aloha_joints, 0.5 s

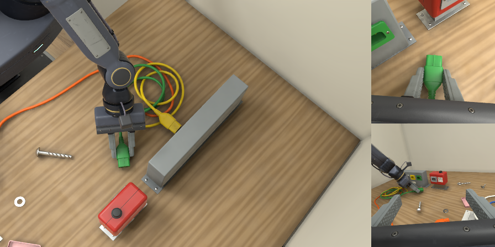R joints 89 8 2 135 59 94 19, 258 -331 1005, 84 54 -7, 54 -84 -7, 110. L joints -49 60 -46 104 94 29 78, 538 1 825, 43 -36 -83, -64 -76 0, 31. Torso joints 469. Camera 772 -240 1841, -15 36 -92, 75 65 13
[-0.864, 1.043, -0.809, 1.819, 1.645, 0.501, 1.363, 0.28, 1.557, 0.132, 0.031, 2.360, 1.035, 1.638, 0.332, 1.00, 0.469]

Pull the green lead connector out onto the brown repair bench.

[-0.875, 1.075, -0.792, 1.783, 1.618, 0.483, 1.427, 0.43, 1.556, 0.132, 0.032, 2.359, 1.036, 1.637, 0.333, 1.00, 0.469]
